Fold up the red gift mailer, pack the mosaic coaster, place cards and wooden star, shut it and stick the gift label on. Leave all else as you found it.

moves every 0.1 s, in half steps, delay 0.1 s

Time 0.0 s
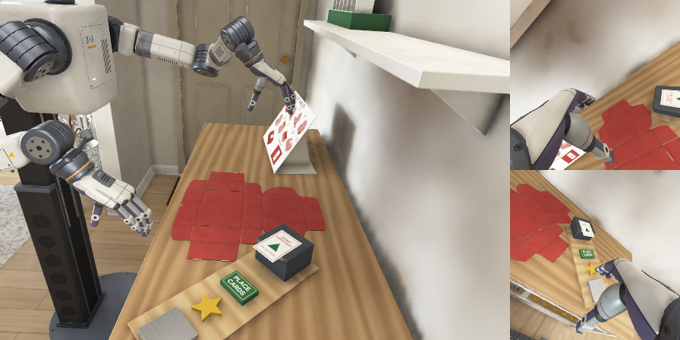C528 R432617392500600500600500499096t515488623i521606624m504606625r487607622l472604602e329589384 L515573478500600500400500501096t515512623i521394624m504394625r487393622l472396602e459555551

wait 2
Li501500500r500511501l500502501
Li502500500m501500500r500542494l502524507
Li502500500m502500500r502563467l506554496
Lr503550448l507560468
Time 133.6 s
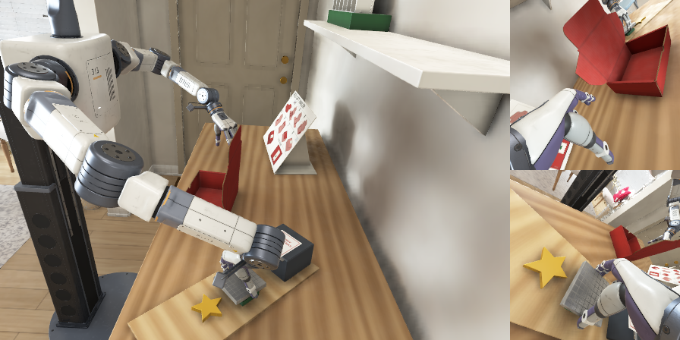C528 R500657395517597514437500577091t515494625i524599625m506600625r490540563l479539557e437576375 L477639555515598490436517575096t515512622i523394624m506393626r490460566l479461560e392571625

R441466547500536500500l500500498
R438476552500540500500r500500497l500500498
R438486552502542501500
R439488550503542499500r500501497l500501498
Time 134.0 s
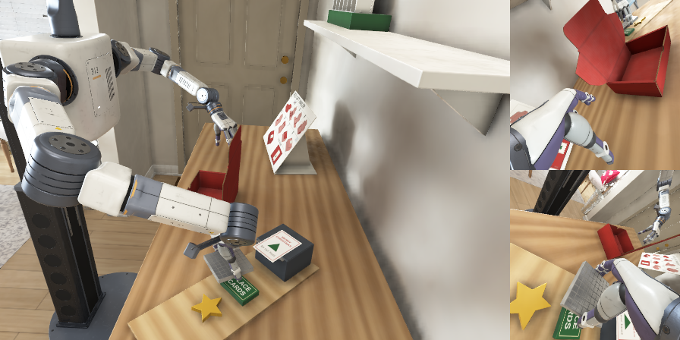C528 R490649403520598509455501589090t515494625i524599625m507599625r490540560l479540554e424568361 L476639555515598490436517575096t515512622i523394624m506393626r490460566l479461560e392571625

R438488552503542499500
R439486553501542498500
R438486555500542500500r499501499l500501499e449474475
R439486553502542501500
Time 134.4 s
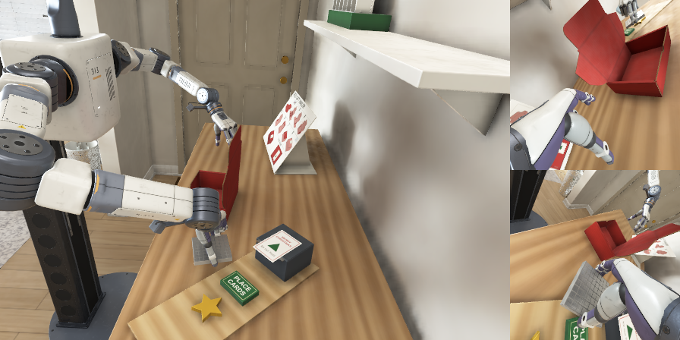C528 R478647412522597503482501598090t515494625i524599625m507599625r490541557l479541552e411565353 L476639555515598490436517575096t515512622i523394624m506393626r490460566l479461560e392571625

R440488556502542501500
R439488560502540501500i499483502r500501499
R446488572500536500500
R455488580500532500500e507514505
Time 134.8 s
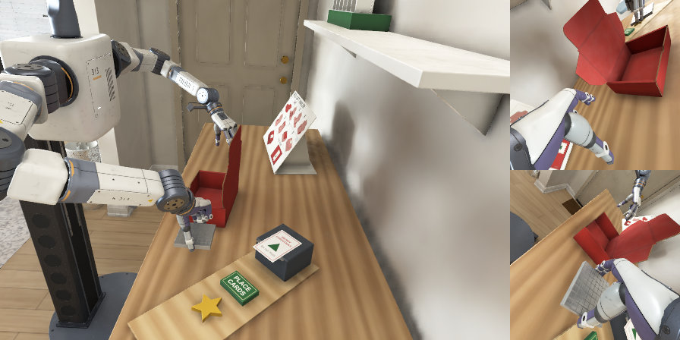C528 R466645422522598497510501600090t515494625i524599625m507599625r490542556l478542551e403560350 L476639555515598490436517575096t515512622i523394624m506393626r490460566l479461560e392571625

R472490594503522499500e528532512
R491496605503512499500e558546528
R508498615e589542544
R518500619500496500500e601542557
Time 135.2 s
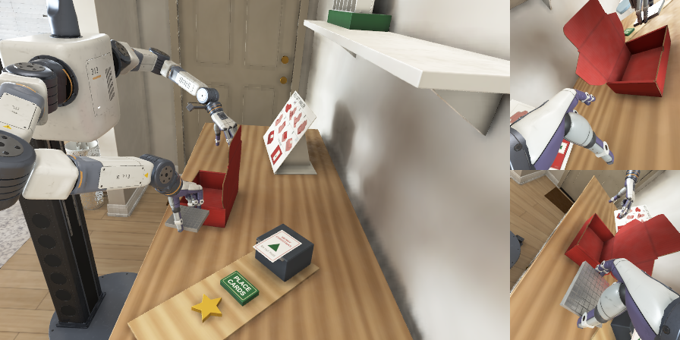C528 R460643440522598495525500597090t515494625i524599625m507599625r490542556l478542551e409565352 L476639555515598490436517575096t515512622i523394624m506393626r490460566l479461560e392571625

R522500617500492500500e601540569
R522500617500490500500e596538576
R522500617501492498500e592532582
R522500617501490498500
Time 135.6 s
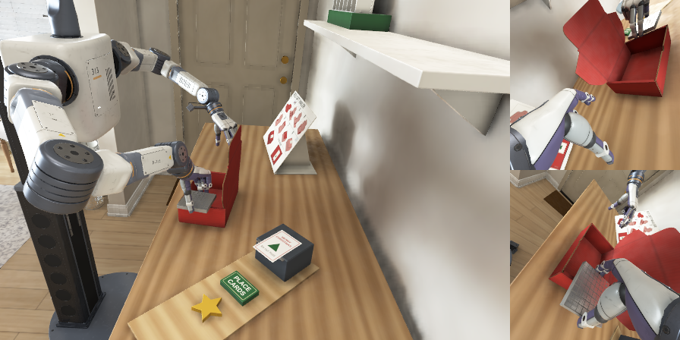C528 R463643463521598495521500598090t515494625i524599625m507599625r490542556l478542551e428573365 L476639555515598490436517575096t515512622i523394624m506393626r490460566l479461560e392571625

R522500617501490498500
R522500617500490500500
R516500593500494500500
R508500552
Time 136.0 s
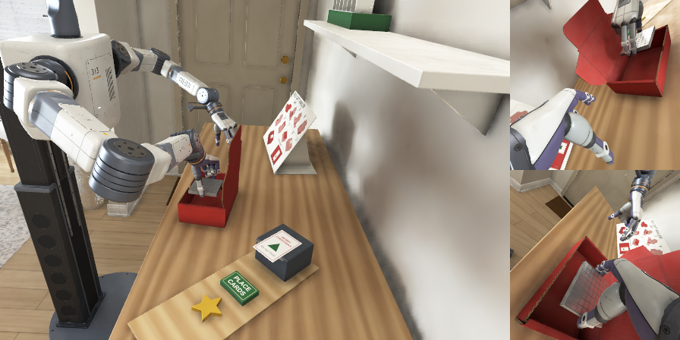C528 R467644486522598497515500599090t515494625i524599625m507599625r490542556l478542551e444578384 L476639555515598490436517575096t515512622i523394624m506393626r490460566l479461560e392571625

hold
hold
hold
hold
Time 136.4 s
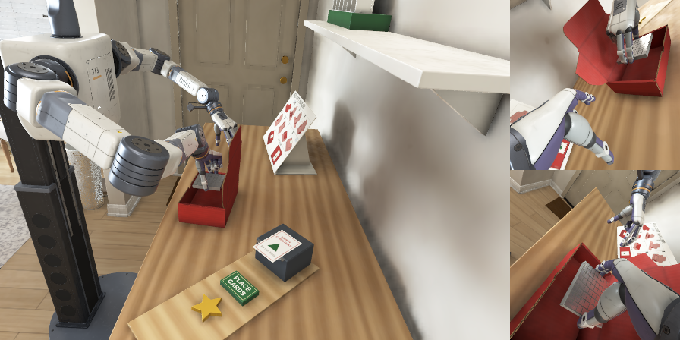C528 R468644492522597497514500599090t515494625i524599625m507599625r490542556l478542551e447580390 L476639555515598490436517575096t515512622i523394624m506393626r490460566l479461560e392571625

hold
R500530500
R500562500
R498584499e492538512
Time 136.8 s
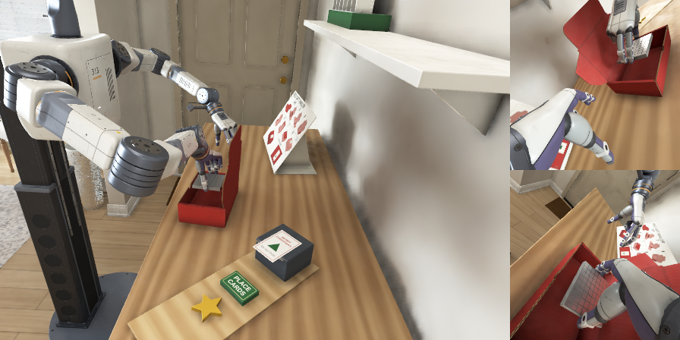C528 R468645492522597497514500599090t515494625i524599625m507599625r490542556l478542551e447580390 L476639555515598490436517575096t515512622i523394624m506393626r490460566l479461560e392571625

R501580498e491538513
R500566500
R499548502
R500534500
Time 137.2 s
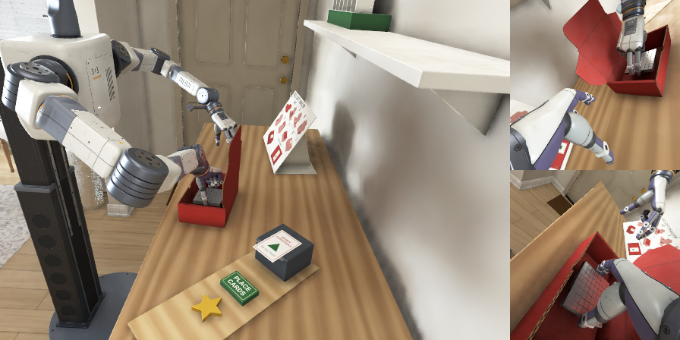C528 R468661492522598497514500599090t515494625i524599625m507599625r490542556l478542551e445588392 L476639555515598490436517575096t515512622i523394624m506393626r490460566l479461560e392571625

R500528500
R500516500
R500506500
hold
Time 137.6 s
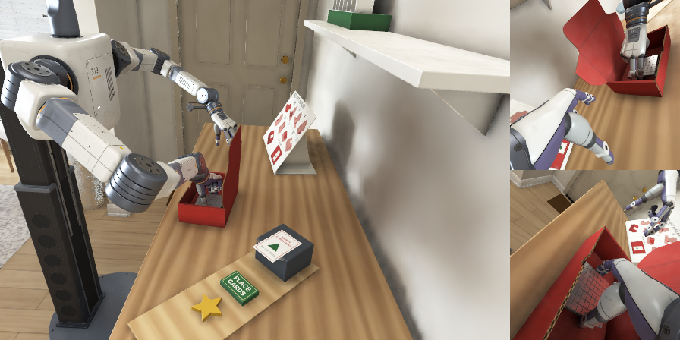C528 R468666492522597497514499599090t515494624i524599625m507599625r490542556l478542551e444591393 L476639555515598490436517575096t515512622i523394624m506393626r490460566l479461560e392571625

hold
Rt497488496i501509498m500511499
Rt496487495i501511497m501511498
Rt496486495i501511497m501511498
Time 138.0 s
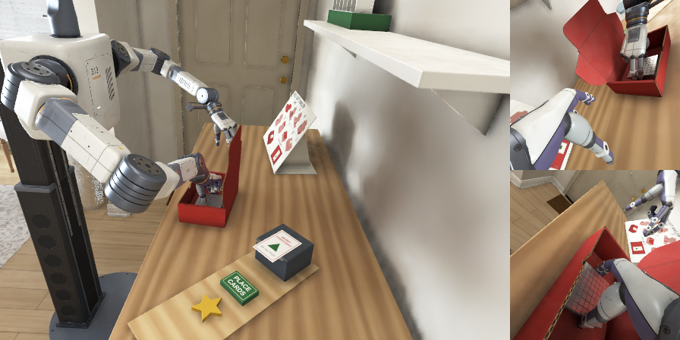C528 R468666492522597498513499599092t515493624i524600625m507600626r490542556l478542551e443591392 L476639555515598490436517575096t515512622i523394624m506393626r490460566l479461560e392571625

R499502502i501510496m501510498r500501500
Rt500499500i502510495m500506499
Rt501502501i501508496m500504500
Rt501503501i499501499m498503500
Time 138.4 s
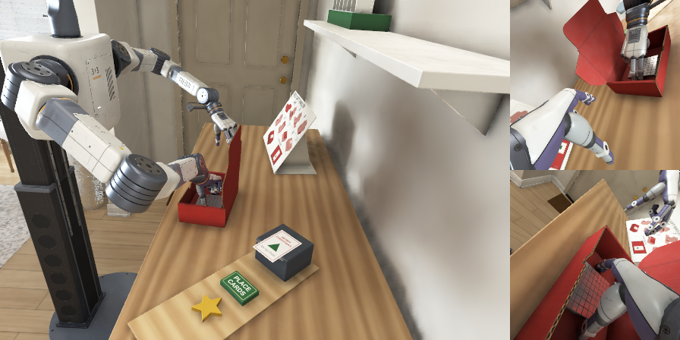C528 R468666492522597497514500599096t511480619i525615620m508615623r490543556l478542551e443592393 L476639555515598490436517575096t515512622i523394624m506393626r490460566l479461560e392571625

Ri497497502
Ri497496502m497502500
hold
Ri499501500
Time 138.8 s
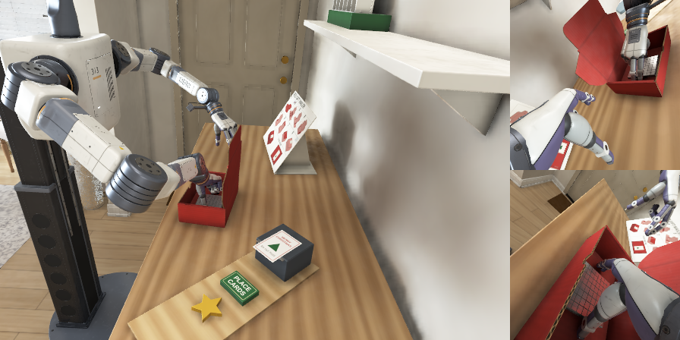C528 R468666492522597497514500599096t512482620i523615620m505618623r490543556l478542551e444592393 L476639555515598490436517575096t515512622i523394624m506393626r490460566l479461560e392571625

Ri499500500
Ri499500500
R500480500i500501500
R500444500i500501500
R501412498i500501500
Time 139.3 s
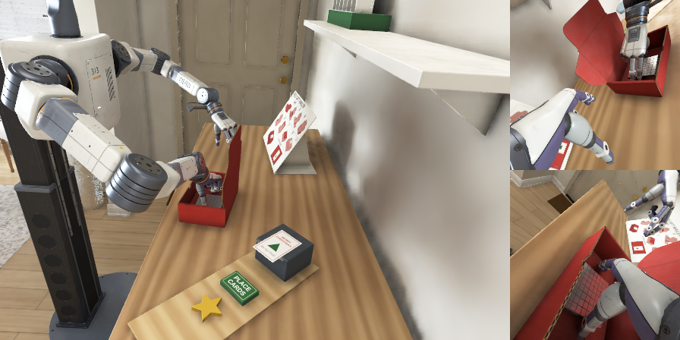C528 R468664492522597497514500599096t512482620i522616620m504619623r490543556l478542551e444591393 L476639555515598490436517575096t515512622i523394624m506393626r490460566l479461560e392571625

R501398498
R497410483
R492430456498502499500e488450453
R487456420498506496500e463460426
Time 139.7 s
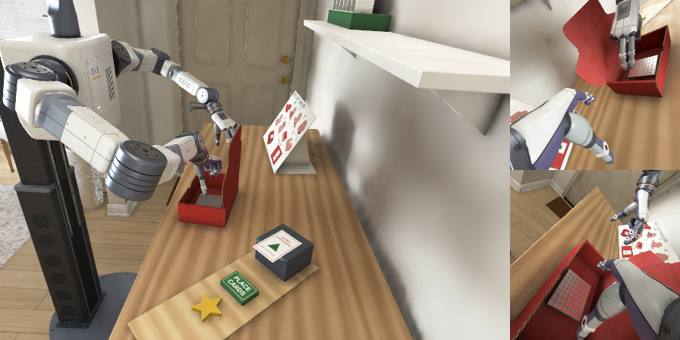C528 R468646490523597497514500599096t512483620i522616620m504619623r490543556l478542551e446582389 L476639555515598490436517575096t515512622i523394624m506393626r490460566l479461560e392571625

R479480396499508494500e440470410
R476496384499510494500
R477502382499510494500
R477504382499510494500
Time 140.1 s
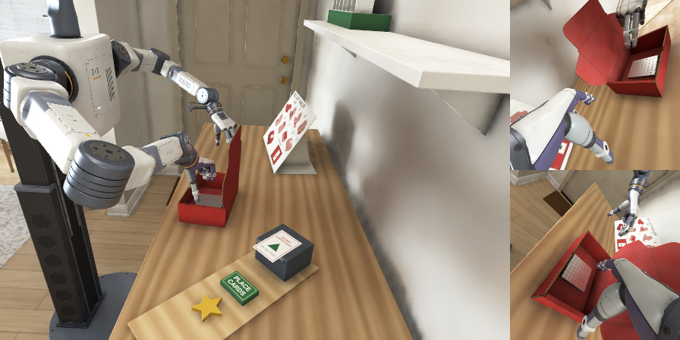C528 R465642470526596495519500598096t512483620i522616620m504619623r490543556l478542551e436576373 L476639555515598490436517575096t515512622i523394624m506393626r490460566l479461560e392571625

R477504382497510493500
R478504383497508493500
R481504383497506493500
R492508381498500496500
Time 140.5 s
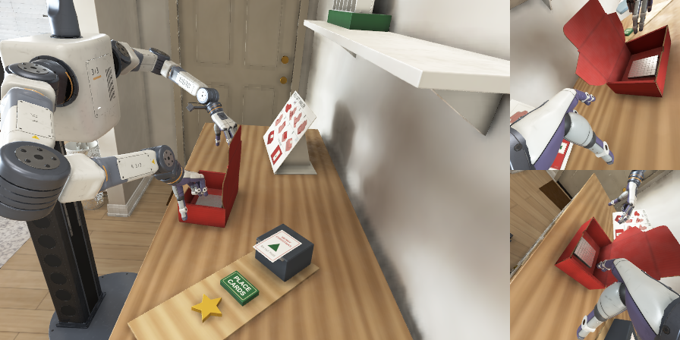C528 R461643447530595493525500597096t512483620i522616620m504619623r490543556l478542551e416571356 L476639555515598490436517575096t515512622i523394624m506393626r490460566l479461560e392571625

R510512383498490496500e420450465
R531514398499482497500e458456483
R545514420498476499500
R552516434498474499500
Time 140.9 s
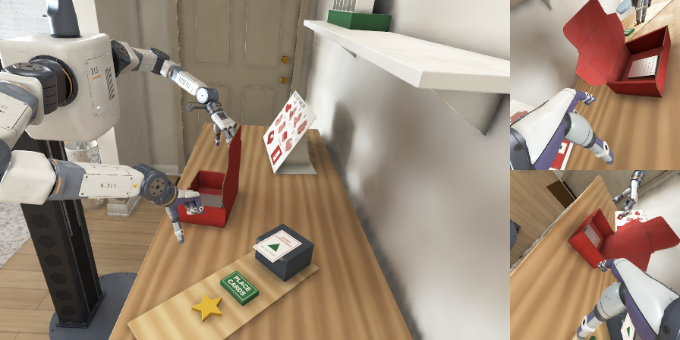C528 R463645426533594494518500598096t512483620i522616620m504619623r490543556l478542551e400562349 L476638555515598490436517575096t515512622i523394624m506393626r490460566l479461560e392571625

R557518442500468500500
R565518440500462500500
R572518441500458500500
R576520438500456500500
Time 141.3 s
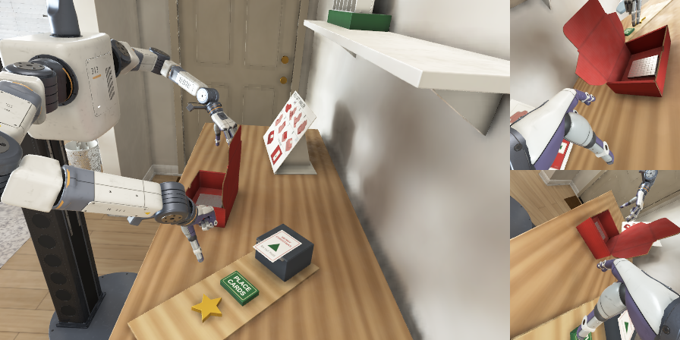C528 R475648414534594501496500600096t512483620i522616620m504619623r490543556l478542551e403562350 L476639555515598490436517575096t515512622i523394624m506393626r490460566l479461560e392571625

R575520440500458500500
R576520438500458500500
R575520437500458500500
R575522437500458500500
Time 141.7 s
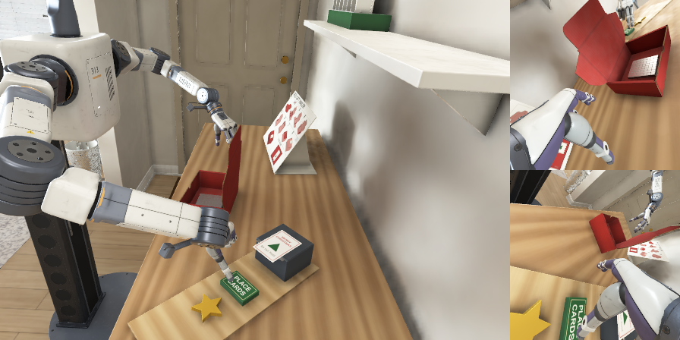C528 R490652403532594511468499595096t512483620i522616620m504619623r490543556l478542551e415568356 L476639555515598490436517575096t515512622i523394624m506393626r490460566l479461560e392571625

R557516452498468499500
R531510475498484499500
R508502491
hold
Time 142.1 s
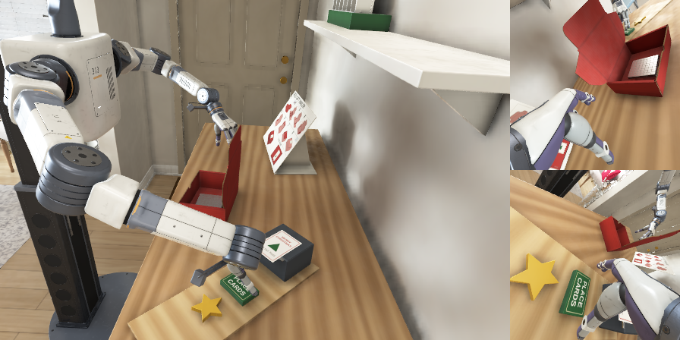C528 R500655396529594517451499587096t512483620i522616620m504619623r490543556l478542551e428574366 L477639555515598490436517575096t515512622i523394624m506393626r490460566l479461560e392571625

hold
hold
R500502500500496500500t503505502i501497501m501495501r500499502l501499502
R500510500500484500500i502490505m502488502r500498507l501498506e523502516
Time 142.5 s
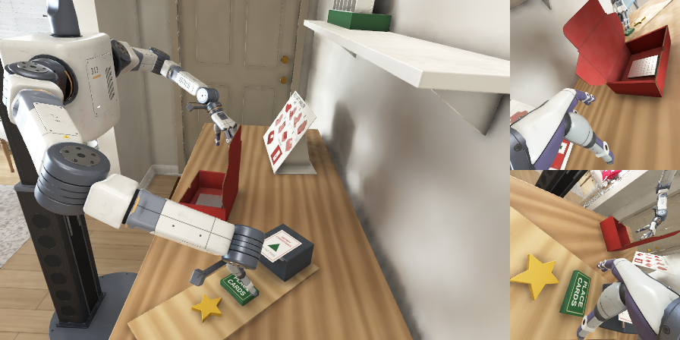C528 R499655395530594517451500587096t512483621i522616620m504618623r490543556l478542551e428574366 L476639555515598490436517575096t515512622i523394624m506393626r490460566l479461560e392571625

R501522498500470500500
R503530499500464500500t501502501r500499504
R501536498500470500500r500500502l500500502
R501540498500482500500r500500502l500500502
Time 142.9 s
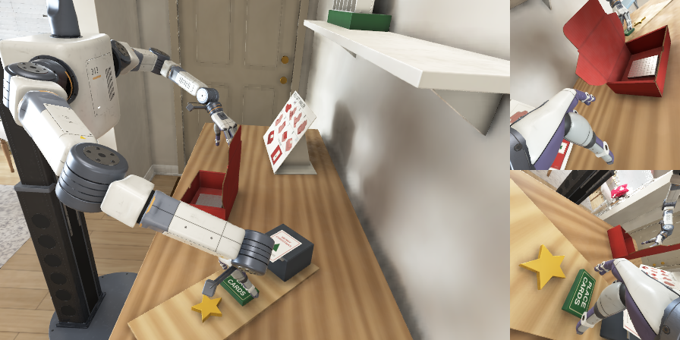C528 R499659396526594522436499577096t515488623i524606624m506607625r490541563l479540557e433576371 L476639555515598490436517575096t515512622i523394624m506393626r490460566l479461560e392571625

R499538497r500500502
R498524499
R500510500497500501500r500499501l500499501
Rr500499501
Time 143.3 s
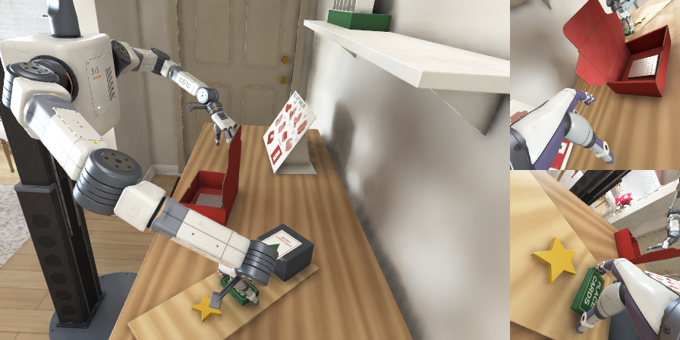C528 R499665395525594524432499573096t515488623i524606624m506607625r490541565l479540559e437581377 L476639555515598490436517575096t515512622i523394624m506393626r490460566l479461560e392571625

hold
hold
Rt500508501i500491501m500495500
hold
Rt500507501i500491501m500495500
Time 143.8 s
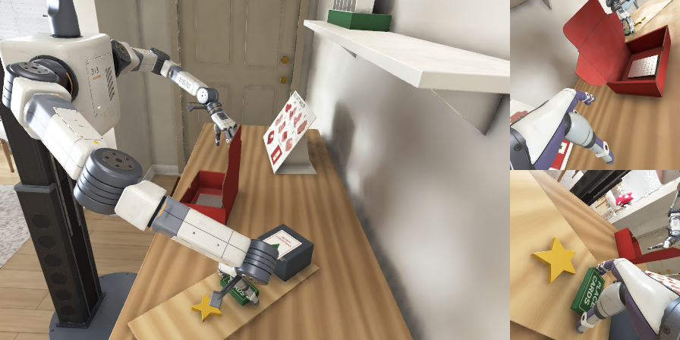C528 R499665395524594523432500573096t515489623i524605624m506605625r490540566l478539560e437581377 L476639555515598490436517575096t515512622i523394624m506393626r490460566l479461560e392571625

Rt500499501i500491501m500495500
Ri500496501m500495500
Rt500501501i500494501m500499500
Rt500510502i500491502m500496500r500500498l501501498
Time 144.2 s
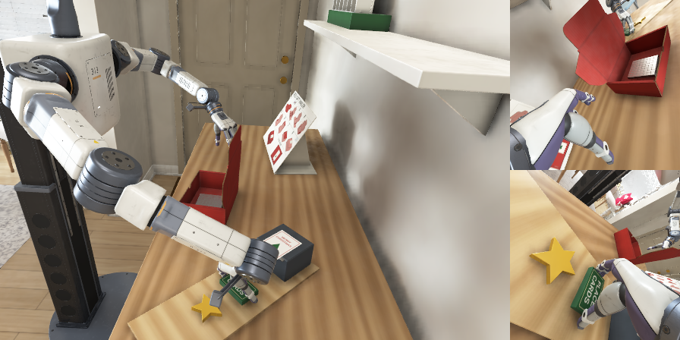C528 R499664396524594523432499573092t515493625i523600624m506599625r490540566l478539560e437581377 L476639555515598490436517575096t515512622i523394624m506393626r490460566l479461560e392571625

Rt500518503i500487502m500493500r500500497
Rt500519502i500486502m500491500r500500497l501500497
Rt500518502i500485502m500489500r500500497l500500497
Ri500484502r500500497
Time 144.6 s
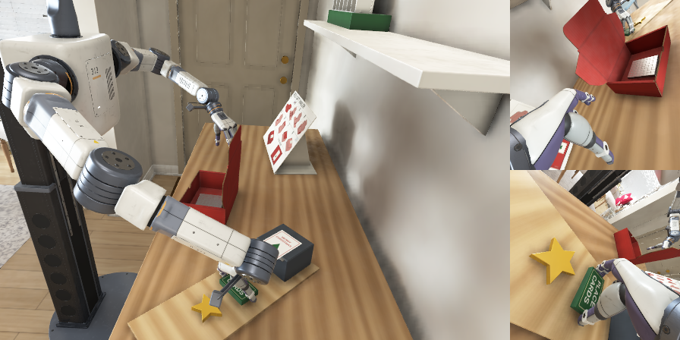C528 R499664396524594523432499573087t515498626i523599625m506599625r490540563l479540557e437581377 L476639555515598490436517575096t515512622i523394624m506393626r490460566l479461560e392571625

Rr500500497l500500498
Rr500500497l501501498
R501500498
R501478498r500501498l500501498
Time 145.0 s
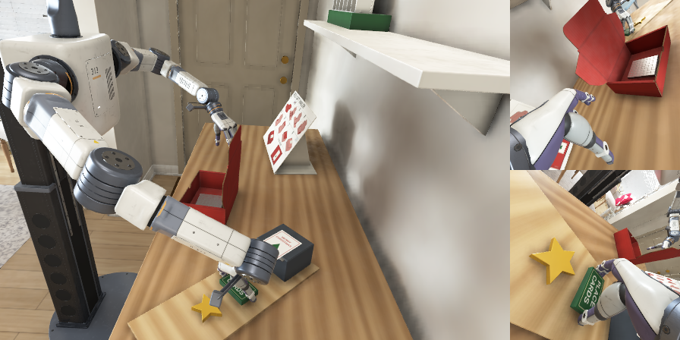C528 R499664396524594524432499573086t515498626i523598625m506598625r490540559l479540554e437581377 L476639555515598490436517575096t515512622i523394624m506393626r490460566l479461560e392571625

R500450500499502497500
R489430509499510497500t500519502i500487501r500501498l500500498e465448445
R474430521500518500500
R457450534500528500500
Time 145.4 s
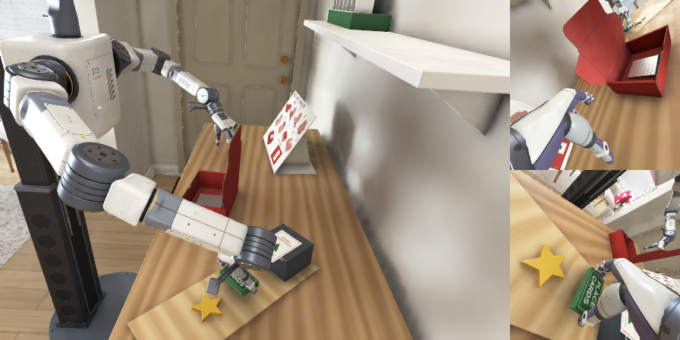C528 R498655396526594522435500576086t515496625i524597625m506597625r491541557l479541552e434576371 L477639555515598490436517575096t515512622i523394624m506393626r490460566l479461560e392571625

R449472543500536500500t501519502i499488501r499501499l500501499
R444484546503540499500
R443486548503540499500
R443488548502540501500
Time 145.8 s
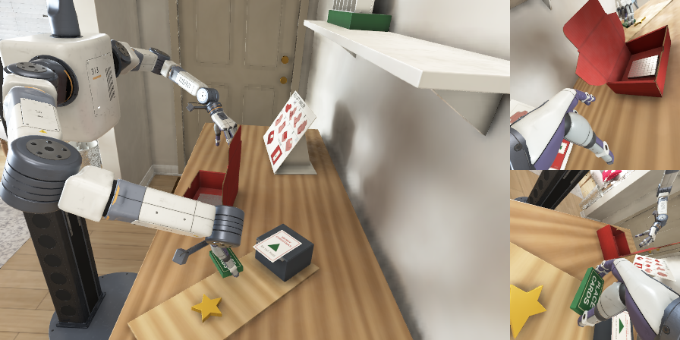C528 R488649404530594515455501589086t515496625i523597625m506597625r490542556l478542551e420569359 L476639555515598490436517575096t515512622i523394624m506393626r490460566l479461560e392571625

R443488548500540500500e439474468
R444488549500540500500
R444488549501540498500
R443488548503540499500
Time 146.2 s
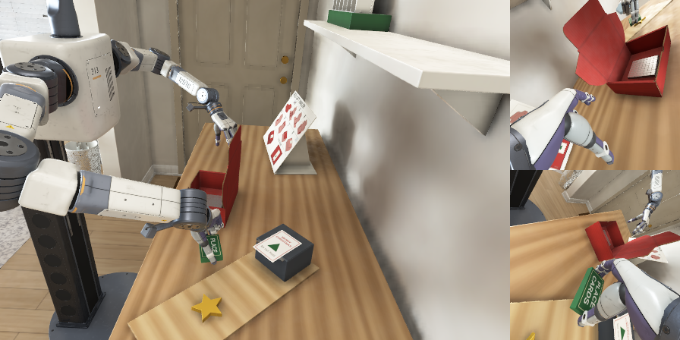C528 R478647413533594506481501598086t515496625i523597625m506597625r490542556l478542551e408564352 L476639555515598490436517575096t515512622i523394624m506393626r490460566l479461560e392571625

R444488546502540501500
R448490547502538501500
R454490549502534501500
R459492557502530501500
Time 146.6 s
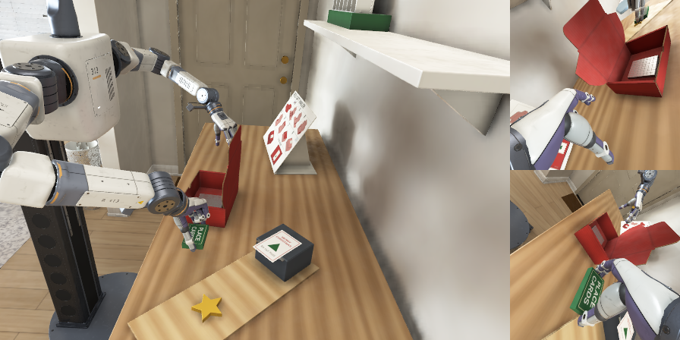C528 R467645422534594497506500600086t515496625i523597625m506597625r490542556l478542551e400561349 L476639555515598490436517575096t515512622i523394624m506393626r490460566l479461560e392571625

R465492568500526500500t502520502r500501500e508520503
R470492579500524500500e522538510
R485494592501518498500
R501496605
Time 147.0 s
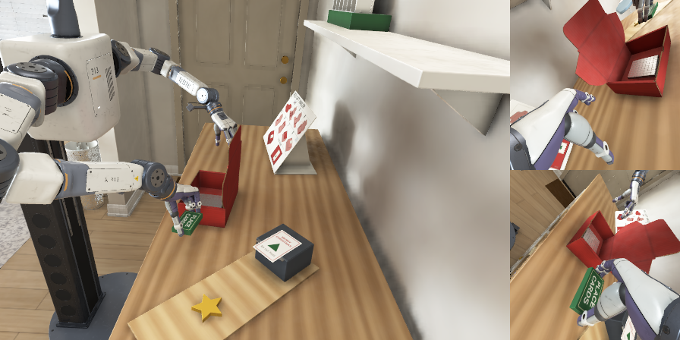C528 R460643435533594492523500597086t516496625i523597625m506597625r490543556l478542551e401565350 L476639555515598490436517575096t515512622i523394624m506393626r490460566l479461560e392571625

R512498613501500498500
R520500616500494500500
R522500612500492500500e601540572
R521502614500490500500e598536580
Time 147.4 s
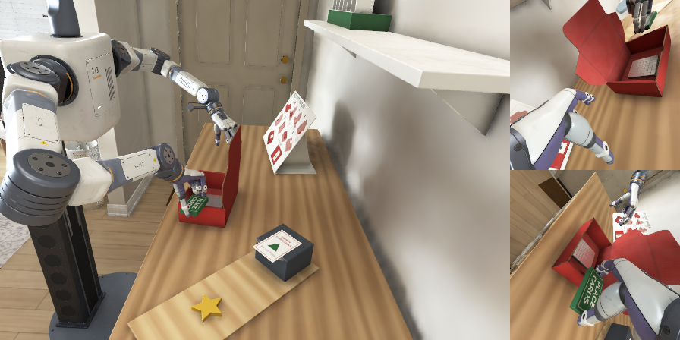C528 R462643457533594492523500597086t516496625i523597625m506597625r490543556l478542551e418575359 L476639555515598490436517575096t515512622i523394624m506393626r490460566l479461560e392571625

R520500613500490500500e590532584
R521500614500490500500e583530591
R522500612501492498500e575524595
R521500611501490498500t500519502e567522597
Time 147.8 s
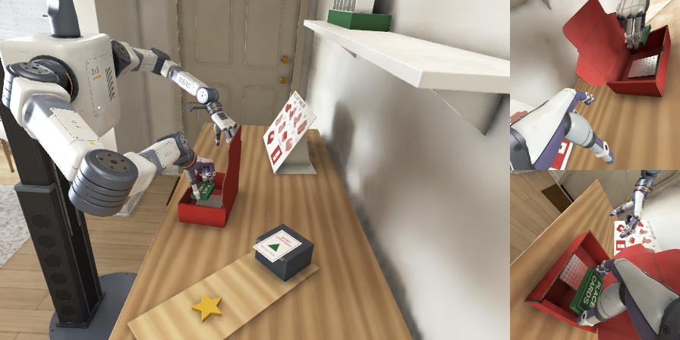C528 R466643479533594494517500599086t516496625i523597625m506597625r490543556l478542551e436581375 L476639555515598490436517575096t515512622i523394624m506393626r490460566l479461560e392571625

R513500580
R506498538
hold
hold
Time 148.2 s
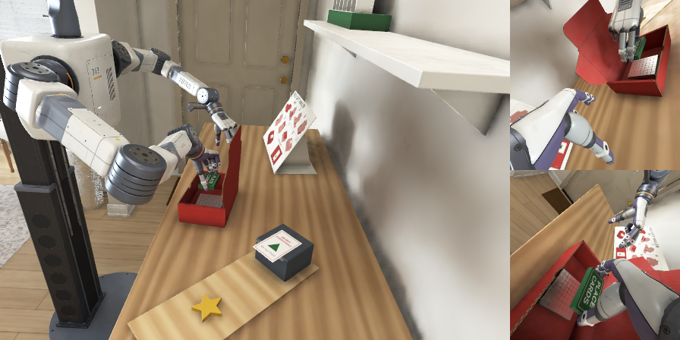C528 R468644492534594495513500599086t516496625i523597625m506597625r490543556l478542551e445584389 L476639555515598490436517575096t515512622i523394624m506393626r490460566l479461560e392571625

hold
hold
R502538501
R502574501
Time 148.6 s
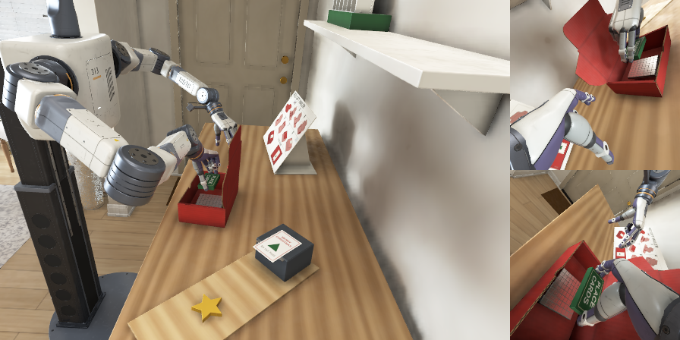C528 R468644492534594496513500599086t516496625i523597625m506597625r490543556l478542551e445584389 L476639555515598490436517575096t515512622i523394624m506393626r490460566l479461560e392571625

R498590499
R500576500t499519502
R500556500
R499540502
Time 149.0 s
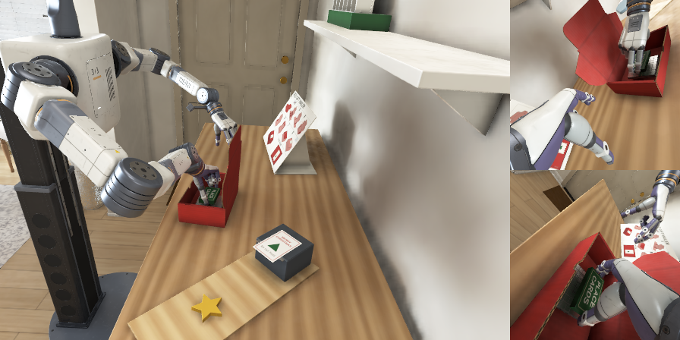C528 R469659492534594496513500599086t516496625i523597625m506597625r490543556l478542551e442593391 L476639555515598490436517575096t515512622i523394624m506393626r490460566l479461560e392571625

R499520502
hold
hold
hold
Rt497489497i501506499m500509499
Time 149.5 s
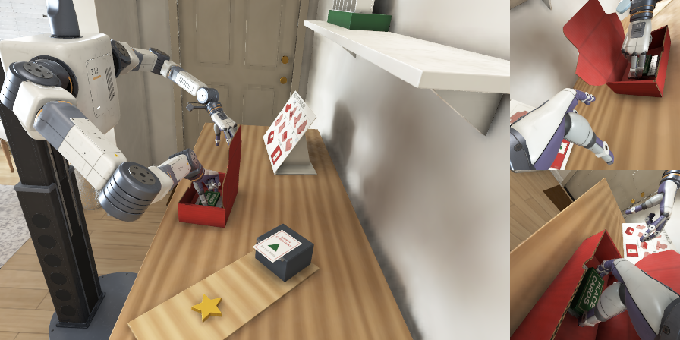C528 R468663492534594496513499599086t515496625i523597625m506597625r490543556l478542551e440596391 L476639555515598490436517575096t515512622i523394624m506393626r490460566l479461560e392571625

Rt497486496i501509498
Rt497486495m501509499
Ri500506499m500509499
R501500498t499500500i499501500m499506499
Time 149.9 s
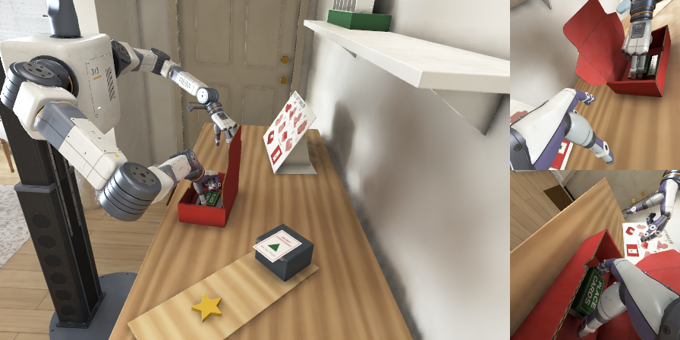C528 R468663492534594496513500599096t512482621i524605623m506606624r490543556l478542551e440596391 L476639555515598490436517575096t515512622i523394624m506393626r490460566l479461560e392571625

Ri498500500m498504500
Ri498501500m498503500
R500500500i499500500
Ri500501500m500503500
Ri500502500m500502500
Ri500501500
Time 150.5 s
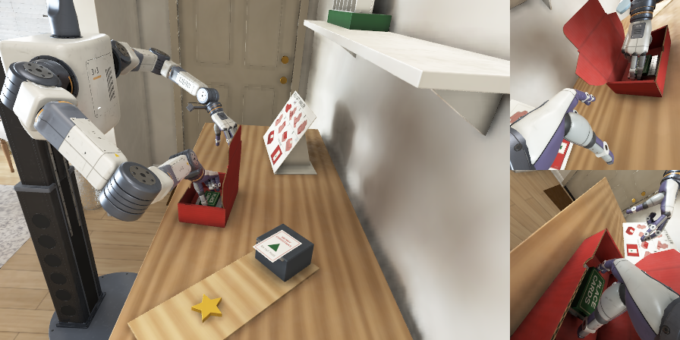C528 R468663492534594496513500599096t511484621i522607623m504614624r490543556l478542551e440596391 L476639555515598490436517575096t515512622i523394624m506393626r490460566l479461560e392571625

Ri500503499
Ri500504498
R500480500
R500442500e516464494
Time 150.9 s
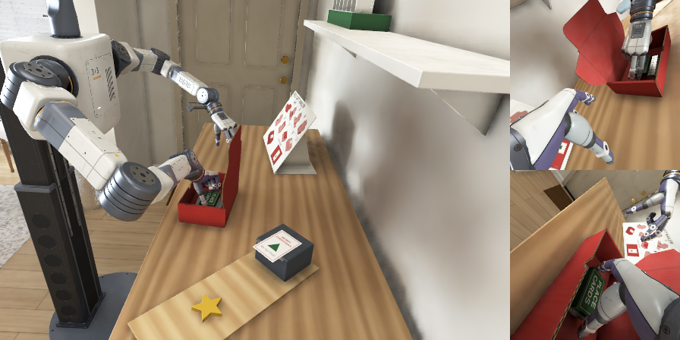C528 R468663492534594496513500599096t511484621i522611622m504615624r490543556l478542551e440596391 L476639555515598490436517575096t515512622i523394624m506393626r490460566l479461560e392571625

R501410498i500499500e522444489
R499398494
R494416469499502504500i500498501
R487448430500506507500i500497501
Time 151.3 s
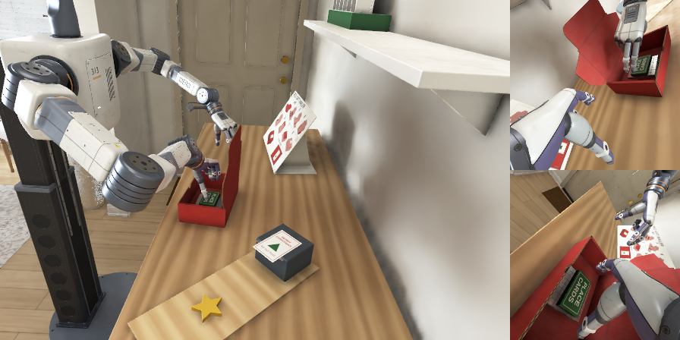C528 R468649492534594496513499599096t511484621i522611622m504615624r490543556l478542551e443587389 L476639555515598490436517575096t515512622i523394624m506393626r490460566l479461560e392571625

R481480397502510508500i500498501
R478496380503510509500
R479500379503510509500
R479502379502510511500
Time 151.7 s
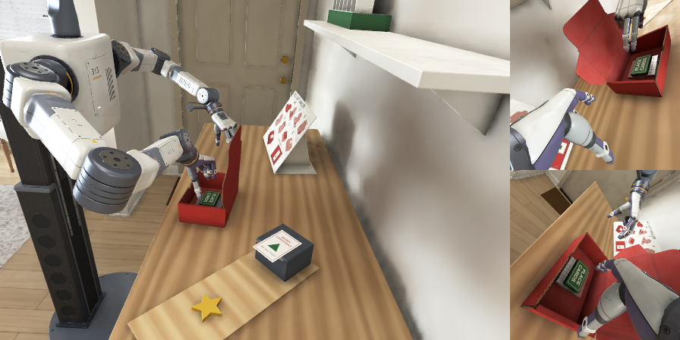C528 R465642475530595495518499598096t511484621i522609623m504615624r490543556l478542551e435580374 L476639555515598490436517575096t515512622i523394624m506393626r490460566l479461560e392571625

R481502380500510510500i500501500e410446419
R479502382500508510500
R482502378500508510500i500502499
R487506377502506511500i500503499
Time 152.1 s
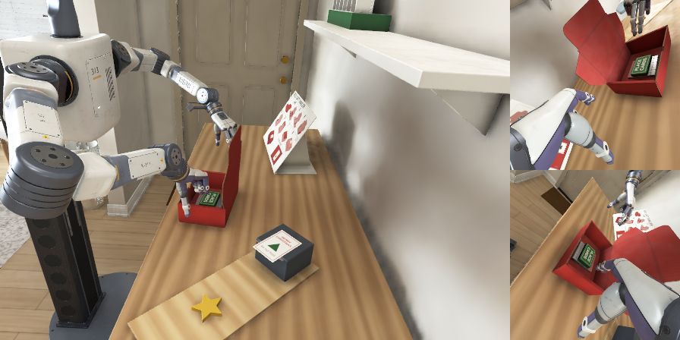C528 R461642451523597495524499597096t511484621i522610622m504615624r490543556l478542551e417570357 L476639555515598490436518575096t515512622i523394624m506393626r490460566l479461560e392571625

R501508379502502508500
R512514380501494506500
R526518384499486504500
R539522386499480504500
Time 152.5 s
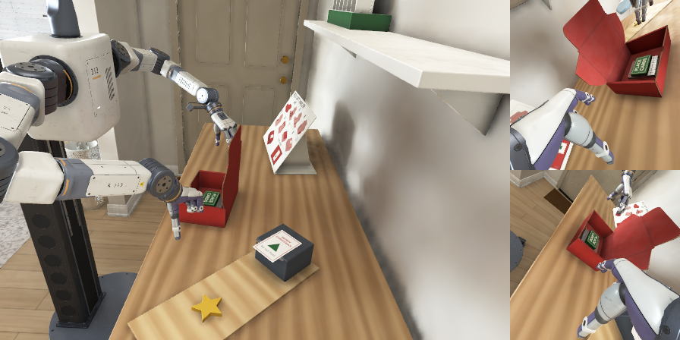C528 R461644428518598496526500597096t511484621i522613621m504615624r490543556l478542551e400563349 L476639555515598490436517575096t515512622i523394624m506393626r490460566l479461560e392571625

R551524390499476502500
R555524392500474500500
R555526395500474500500
R554526394500474500500
